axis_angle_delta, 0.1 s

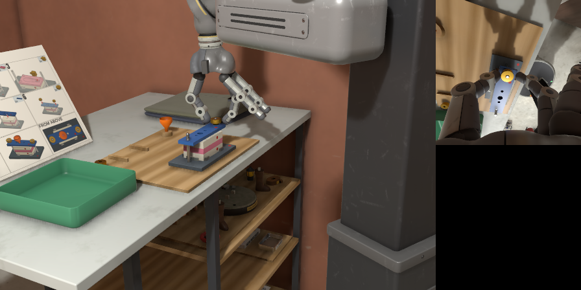R 572 -100 100, -4 -3 -100, -76 -65 5, 31, tips 0 -28 176, 30 123 159, 0 25 178, -30 123 158. Base. Camera -502 586 470, 79 -51 -33, -55 -84 -3

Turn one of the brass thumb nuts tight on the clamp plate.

position: 0.0 0.0 0.0; rotation: 0.00 0.01 1.00 0.5; gripper: 2.1; thumb: 0.0 0.6 0.0; index: 0.0 0.2 -0.2; middle: 0.0 -0.5 0.0; ring: 0.0 0.2 -0.1
base: 0.0 0.0 0.0
